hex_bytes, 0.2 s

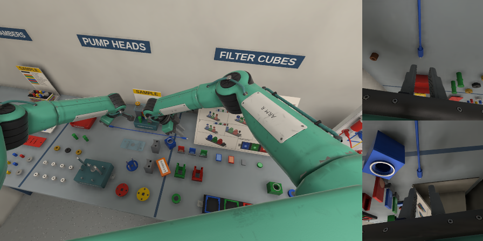R 4 698 486, 60 80 -2, 5 -1 100, 22. L -388 700 552, -49 85 18, -34 0 -94, 22. Base. Camera 760, 0 78 63, 100 0 0

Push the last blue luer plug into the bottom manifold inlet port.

8377ED8718137FC816CC08457D7866800800800CC0800800800
